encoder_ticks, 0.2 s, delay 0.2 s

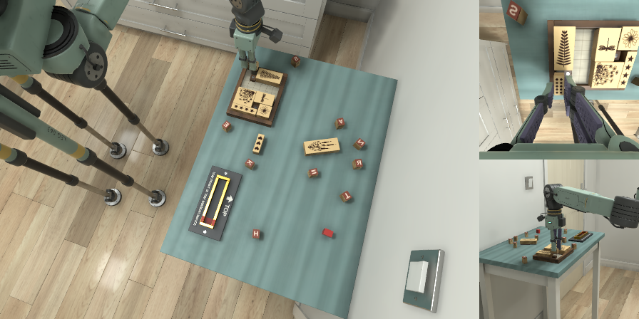R joints -70 98 80 116 78 95 -28, 650 83 74, 0 0 -100, -33 -94 0, 17. Torso joints 621. Base. Camera 656 -459 832, -5 30 -95, 100 -1 -6
1252,3169,2956,3364,2934,3132,1731,17,621,0,0,2048

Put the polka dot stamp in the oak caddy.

1250,3166,2960,3367,2938,3130,1731,9,621,0,0,2048
